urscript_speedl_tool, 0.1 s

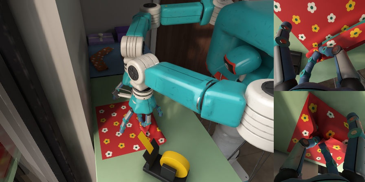R -11 451 532, 0 100 -1, 0 -1 -100, 0, tips 0 -8 124, 75 0 122, 0 5 124, -75 0 122. L 21 453 405, 1 100 1, -48 -1 88, 0, tips 0 7 121, 75 0 122, 0 -6 120, -76 0 122. Camera 528, 0 62 79, 100 -1 0

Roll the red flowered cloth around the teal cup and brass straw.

speedl(in_tool([-0.032, 0.005, 0.138, 0.00, 0.00, 0.00]), a=5) # right
rq_move(255) # right
set_thumb([0.000, 0.000, 0.000]) # right
set_index([0.000, 0.000, 0.000]) # right
set_middle([0.000, 0.000, 0.000]) # right
set_ring([0.000, 0.000, 0.000]) # right
speedl(in_tool([0.030, 0.010, 0.128, 0.00, 0.00, 0.00]), a=5) # left
rq_move(254) # left
set_thumb([0.000, 0.000, 0.000]) # left
set_index([0.000, 0.000, 0.000]) # left
set_middle([0.000, 0.000, 0.000]) # left
set_ring([0.000, 0.000, 0.000]) # left
